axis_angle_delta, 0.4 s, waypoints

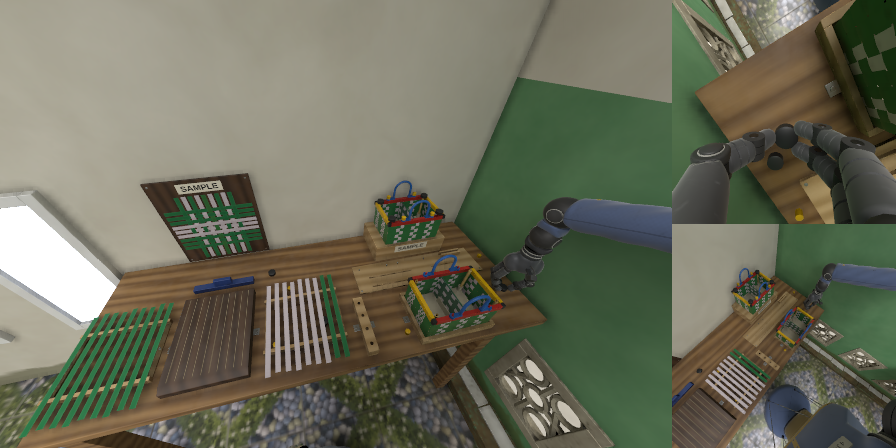R 678 -645 75, 0 -1 -100, 32 95 0, 21, tips 0 -22 176, 15 22 178, -15 21 178. Base. Camera 141 -8 827, 76 3 -65, 4 -100 -1

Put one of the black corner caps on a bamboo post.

position: 0.7 6.3 7.2; rotation: 0.00 0.02 1.00 26.8; gripper: 0.7; thumb: 0.0 1.2 -0.5; index: 0.0 -0.9 -0.3; middle: 0.0 -0.9 -0.3
base: 0.0 0.0 0.0
